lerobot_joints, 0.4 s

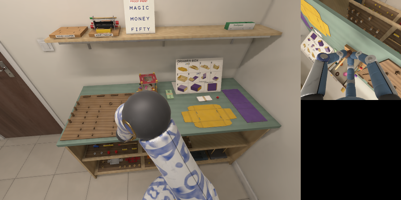R joints -51 30 -9 126 -71 43 21, 465 137 910, 55 -44 -71, 22 89 -39, 5, tips 0 -19 146, 6 3 145, -5 2 145. Torso joints 534. Base. Head -2 43. Camera 23 149 1563, 73 -2 -68, -3 -100 0
{"j1.pos": -50.9, "j2.pos": 30.1, "j3.pos": -9.2, "j4.pos": 126.0, "j5.pos": -71.0, "j6.pos": 42.6, "j7.pos": 20.7, "grip.pos": 4, "thumb_x.pos": 0.0, "thumb_y.pos": -19.4, "thumb_z.pos": 145.9, "index_x.pos": 6.0, "index_y.pos": 3.3, "index_z.pos": 145.4, "middle_x.pos": -4.9, "middle_y.pos": 2.4, "middle_z.pos": 145.4, "t1.pos": 533.8, "forward.pos": 0.0, "left.pos": 0.0, "turn_left.pos": 0.0, "pan.pos": -1.6, "tilt.pos": 43.2}

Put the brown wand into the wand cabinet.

{"j1.pos": -51.0, "j2.pos": 24.8, "j3.pos": -13.2, "j4.pos": 137.9, "j5.pos": -88.3, "j6.pos": 46.9, "j7.pos": 2.1, "grip.pos": 2, "thumb_x.pos": 0.0, "thumb_y.pos": -8.1, "thumb_z.pos": 140.6, "index_x.pos": -8.6, "index_y.pos": -4.4, "index_z.pos": 135.5, "middle_x.pos": 9.5, "middle_y.pos": -5.0, "middle_z.pos": 135.8, "t1.pos": 533.8, "forward.pos": 0.0, "left.pos": -0.1, "turn_left.pos": 0.0, "pan.pos": -1.7, "tilt.pos": 43.1}
